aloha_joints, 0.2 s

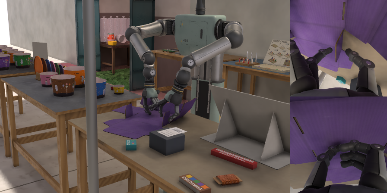R joints 87 12 -115 78 -55 -3 64, 581 -18 19, 13 12 -98, -7 99 11, 0, tips 0 2 144, 23 11 108, 0 12 108, -23 11 108. L joints 88 30 -114 72 -44 10 49, 675 157 54, 21 -30 -93, -1 95 -31, 34, tips 0 28 144, 23 -103 129, 0 -24 146, -23 -99 132. Torso joints 786. Base. Camera 2152 1114 625, -78 -58 -25, -60 80 1
[1.537, 0.520, -1.994, 1.252, -0.774, 0.171, 0.860, 0.27, 0.000, 0.028, 0.144, 0.023, -0.103, 0.129, 0.000, -0.024, 0.146, -0.023, -0.099, 0.132, 1.511, 0.202, -2.006, 1.367, -0.959, -0.050, 1.118, 0.00, 0.000, 0.002, 0.144, 0.023, 0.011, 0.108, 0.000, 0.012, 0.108, -0.023, 0.011, 0.108, 0.786, 0.000, 0.000, 0.000]

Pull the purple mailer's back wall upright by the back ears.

[1.537, 0.517, -1.995, 1.245, -0.775, 0.176, 0.858, 0.27, 0.000, 0.027, 0.145, 0.023, -0.103, 0.129, 0.000, -0.024, 0.146, -0.023, -0.102, 0.129, 1.491, 0.189, -2.021, 1.342, -0.952, -0.054, 1.110, 0.11, 0.000, -0.020, 0.153, 0.023, 0.011, 0.108, 0.000, 0.012, 0.108, -0.023, 0.011, 0.108, 0.785, 0.000, 0.000, 0.000]
